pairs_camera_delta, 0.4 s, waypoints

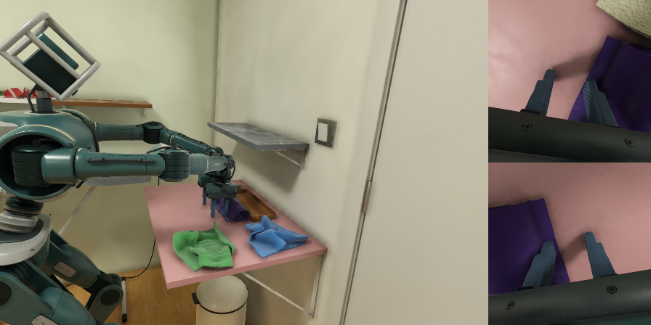R -100 200 1081, -12 97 22, -90 -1 -43, 37. L -147 169 1187, -13 97 22, 91 2 42, 37. Base. Camera 490, 7 -96 -26

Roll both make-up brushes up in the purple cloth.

R: position x=-5 y=+2 z=-1 rotation rx=-0.1 ry=+0.1 rz=+0.0 | L: position x=-5 y=+2 z=-2 rotation rx=+0.0 ry=+0.0 rz=+0.1 | base forward=+0 left=+0 turn_left=+0.0
